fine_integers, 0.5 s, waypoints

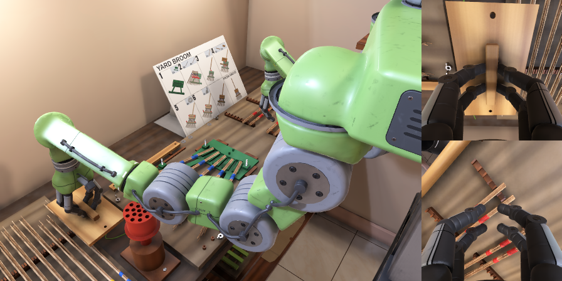R 448 -393 85, -17 1 -99, 61 79 -10, 17, tips 18 -16 147, 18 17 147, -18 16 146, -18 -16 147. L 610 331 94, 0 0 -100, 0 100 0, 12, tips 18 13 146, 18 -14 146, -18 -14 146, -18 13 146. Base. Camera -34 554 748, 52 -61 -60, -77 -64 -2
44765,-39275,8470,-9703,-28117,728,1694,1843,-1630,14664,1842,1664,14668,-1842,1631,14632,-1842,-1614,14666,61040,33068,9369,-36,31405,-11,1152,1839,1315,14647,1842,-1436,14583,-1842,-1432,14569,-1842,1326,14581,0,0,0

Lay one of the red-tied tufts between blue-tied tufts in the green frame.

45163,-51305,8270,-19692,-22316,2188,1699,1843,-1637,14662,1842,1627,14664,-1842,1637,14627,-1842,-1622,14662,61042,33046,9433,-37,31410,11,45,1839,-823,13599,1742,1571,12981,-1942,1473,12971,-1942,-1762,12788,9,-6,0
